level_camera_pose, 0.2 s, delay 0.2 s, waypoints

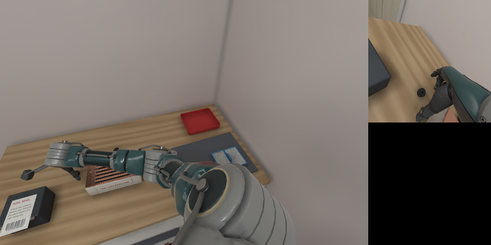R -472 645 384, 0 100 1, -68 0 73, 70, tips 15 -11 123, 16 105 124, 6 44 79, -10 40 66, -21 39 60. Base. Head -64 44. Camera 693, 0 69 72, 100 0 0
R382661346500600501432500573070t500500500i500500500m500500500r500500500l500500500 B500500500 E500500

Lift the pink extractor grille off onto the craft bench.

R382660346501600502431499572070t500501501i499496501m501499495l500501500
